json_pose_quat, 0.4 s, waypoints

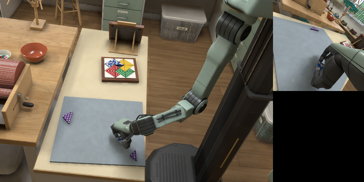R 481 206 31, 0 0 -100, 65 -76 0, 22, tips 23 28 129, 23 84 131, 8 52 81, -14 50 71. Base. Camera 514 1056 1169, -6 -73 -68, -99 -4 13
{"arm": {"position": [0.481, 0.206, 0.031], "rotation": [0.002, -0.939, -0.344, 0.000], "gripper": 0.022, "thumb": [0.023, 0.028, 0.129], "index": [0.023, 0.084, 0.131], "middle": [0.008, 0.052, 0.081], "ring": [-0.014, 0.050, 0.071]}, "base": [0.000, 0.000, 0.000]}

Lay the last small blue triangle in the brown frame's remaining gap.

{"arm": {"position": [0.485, 0.158, 0.055], "rotation": [0.001, -0.914, -0.406, -0.001], "gripper": 0.018, "thumb": [0.023, 0.030, 0.128], "index": [0.023, 0.082, 0.130]}, "base": [0.000, 0.000, -0.001]}
